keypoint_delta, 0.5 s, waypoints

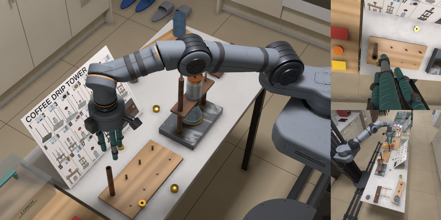R -157 1142 866, 1 100 0, -31 1 95, 40. Base. Camera 1369, 0 74 67, 100 0 0

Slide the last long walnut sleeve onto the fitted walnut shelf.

R486512475497500499497500499
